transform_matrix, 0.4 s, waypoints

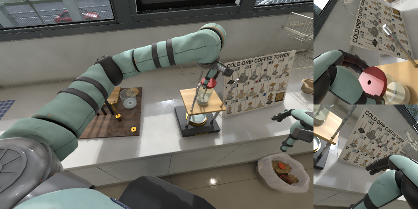R 398 -227 1053, 0 0 -100, 100 0 0, 81, tips 13 -10 103, 18 89 104, 3 90 105. L 543 -11 1065, 0 0 -100, -94 35 0, 51, tips 13 -7 105, 20 -70 105, 5 -70 105. Base. Head 22 45. Camera 123 29 1384, 58 27 -77, 37 -93 -4
right matrix: 0.001 1.000 -0.001 0.398 1.000 -0.001 0.004 -0.227 0.004 -0.001 -1.000 1.053; gripper: 0.081; thumb: 0.013 -0.010 0.103; index: 0.018 0.089 0.104; middle: 0.003 0.090 0.105
left matrix: -0.347 -0.938 -0.004 0.543 -0.938 0.347 -0.002 -0.011 0.003 0.003 -1.000 1.065; gripper: 0.051; thumb: 0.013 -0.007 0.105; index: 0.020 -0.070 0.105; middle: 0.005 -0.070 0.105
base: 0.000 0.000 0.000
head: 0.386 0.781

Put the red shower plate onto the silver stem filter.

right matrix: 0.001 1.000 -0.001 0.398 1.000 -0.001 0.003 -0.227 0.003 -0.001 -1.000 1.053
left matrix: -0.347 -0.938 -0.004 0.544 -0.938 0.347 -0.003 -0.011 0.004 0.003 -1.000 1.058; gripper: 0.036; thumb: 0.015 -0.031 0.101; index: 0.019 -0.057 0.104; middle: 0.005 -0.057 0.103
